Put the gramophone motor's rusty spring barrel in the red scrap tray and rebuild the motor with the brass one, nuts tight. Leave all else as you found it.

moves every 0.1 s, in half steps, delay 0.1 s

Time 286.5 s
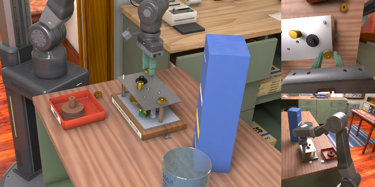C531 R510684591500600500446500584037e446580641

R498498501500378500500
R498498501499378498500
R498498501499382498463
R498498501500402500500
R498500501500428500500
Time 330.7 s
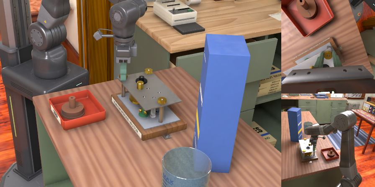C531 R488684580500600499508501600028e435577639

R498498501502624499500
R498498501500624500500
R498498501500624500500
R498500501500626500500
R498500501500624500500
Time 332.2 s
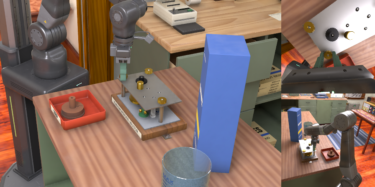C531 R488684580500600500495500400027e435577639

R498498501500524500500
hold
hold
hold
R498498501500518500500
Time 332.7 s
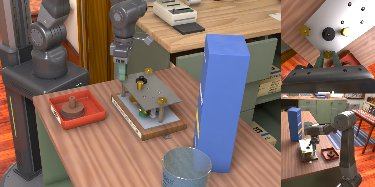C531 R488684580500600500484500401027e435577639

R498498501500526500500
R498498501500528500500
R498498501500524500500
R498498501500516500500
R498498501500510500500
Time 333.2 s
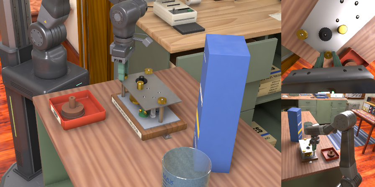C531 R488684580500600500469500405027e435577639

hold
hold
hold
R498498501499506498510
hold
R498498501500504500500
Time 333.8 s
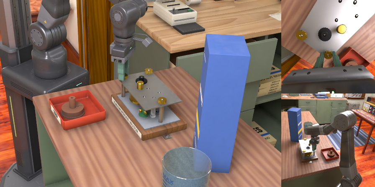C531 R488684580500600500467500405027e435577639

hold
R498500501
hold
hold
hold
R498484501
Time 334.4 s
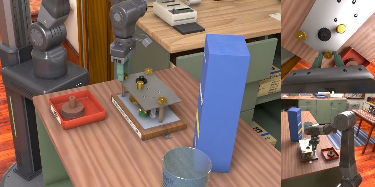C531 R488684580500600500466500406037e435577639

R497466502500498500540
R490440510500494500540
R481418519500486500540
R470402530500474500530
R461400538500464500500
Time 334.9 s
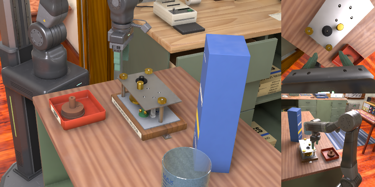C531 R485670583500600500473500404080e429575644

R459408539500458500500
R463422534500454500500
R473448527500458500500
R480474520500468500500
R487498512501480502500
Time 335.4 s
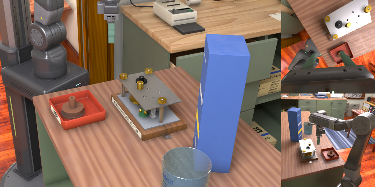C531 R476650591501600499510499401080e413571655

R493510508501490502500
hold
hold
hold
hold
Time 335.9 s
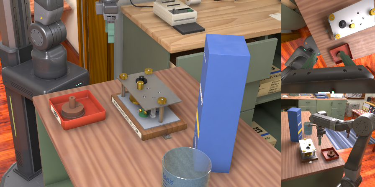C531 R475651593500600500517500401080e412571656

hold
hold
hold
hold
hold
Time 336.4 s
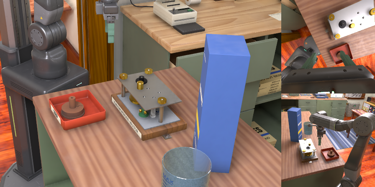C531 R475651593500600500517500401080e412571656

done
